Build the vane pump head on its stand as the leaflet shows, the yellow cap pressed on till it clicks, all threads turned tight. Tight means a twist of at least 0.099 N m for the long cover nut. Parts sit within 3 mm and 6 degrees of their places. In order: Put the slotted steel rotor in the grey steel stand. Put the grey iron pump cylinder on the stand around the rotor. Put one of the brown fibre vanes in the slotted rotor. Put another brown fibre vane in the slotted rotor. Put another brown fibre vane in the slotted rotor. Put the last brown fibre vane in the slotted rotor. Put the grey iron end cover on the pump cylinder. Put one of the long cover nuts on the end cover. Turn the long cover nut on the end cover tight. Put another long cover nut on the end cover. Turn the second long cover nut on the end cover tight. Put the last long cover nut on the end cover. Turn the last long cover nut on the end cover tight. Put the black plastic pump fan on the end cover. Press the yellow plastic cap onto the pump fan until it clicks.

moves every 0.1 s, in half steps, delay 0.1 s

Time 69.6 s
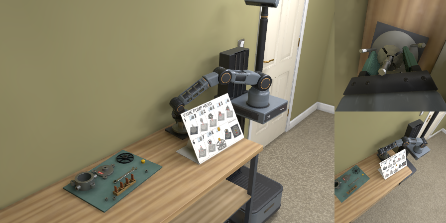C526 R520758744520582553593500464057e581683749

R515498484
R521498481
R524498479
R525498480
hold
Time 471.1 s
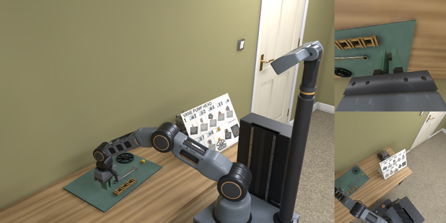C526 R427751575498600505449503414012e500664541

R549408577524474506500
R551410580524474506500
R551410580524474506500
R551410580525472508500
R550410578526472507500
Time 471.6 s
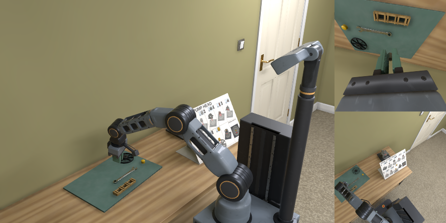C526 R438729593489597522468518407012e512650542

R551410577526472507500
R550410578525474508500
R550410578525474508500
R550410578525472508500
R548414572524474506500
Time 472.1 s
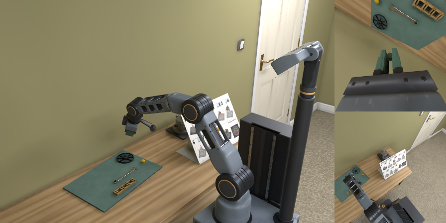C526 R452705615473588539491538408012e528639542

R542422566521478506500
R531440550517482504500
R521462532511488504500
R510480515507494502500
hold
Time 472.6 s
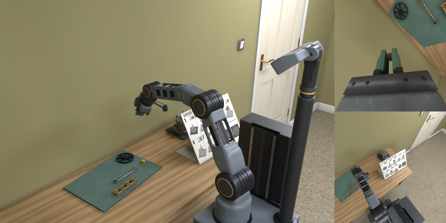C526 R462686630460579547506553415012e536636543

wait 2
R500500500
hold
B497500499
B491500499
B484500500
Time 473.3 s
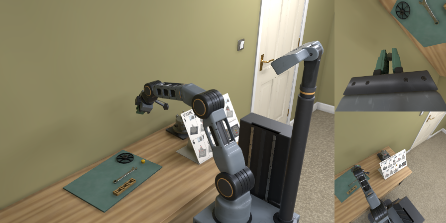C526 R463686631460579547506554416012e537636544

R501500502 B477500501
B471500501
B465500501
B459500501
B454500500
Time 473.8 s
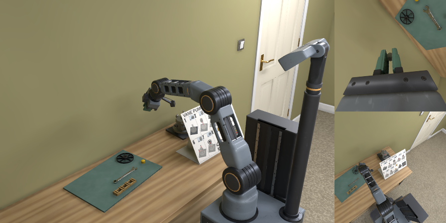C526 R472686640460579547506554416012e546636552

B449500500
B444500500
B439500500
B436500500
B433500500
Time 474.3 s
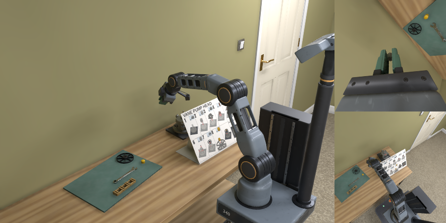C526 R492686660460579547506554416012e566636572

B431500500
B429500500
B427500500
B426500500
B426500500
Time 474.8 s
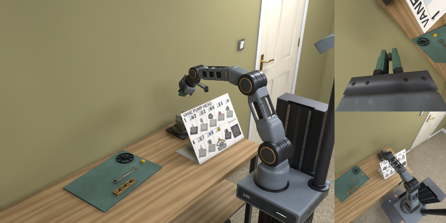C526 R522686690460579547506553416012e598636605

B427500500
B428500500
B430500499
B432500499
B435500500
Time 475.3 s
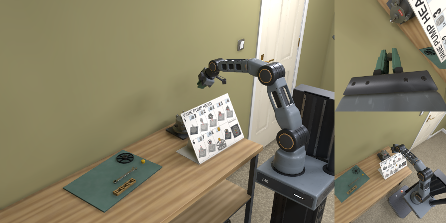C526 R547686715460579547506553416012e621636627

B439500500
B443500500
B447500500
B452500500
B457500500
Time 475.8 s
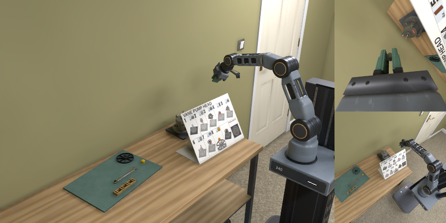C526 R572686740460579547506553416012e647636653

B463500500
B469500500
B475500500
B482500500
B489500500
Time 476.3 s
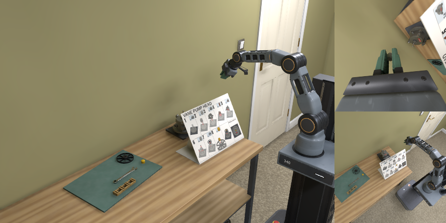C526 R583686752460579547506553416012e657636663

B495500500
B497500503
B496500508
B492500517
B489500525
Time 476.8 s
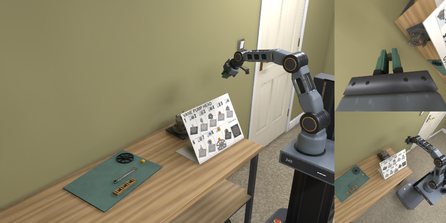C526 R584686753460579547507553416012e660636666

R500500500 B485500532
R499500498 B482499538
B478499544
B475499550
R500500500 B472499555
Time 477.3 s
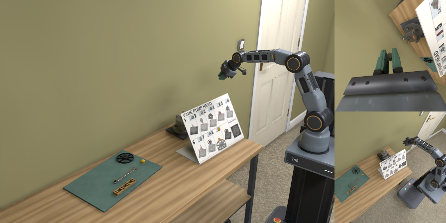C526 R577686744454579541518554418012e664636668

B470498562
R499500498 B468498567
B465498570
B463497573
B462497578
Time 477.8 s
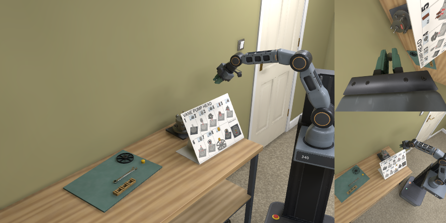C526 R568686726445579528538554424012e671636674

B460497580
B459497580
B459497583
B458496585
B458496585
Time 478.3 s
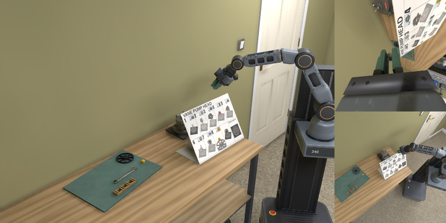C526 R563686701439579510559553439012e677636683

R500500500 B458496583
B459496581
B459497580
B460497577
B462497576
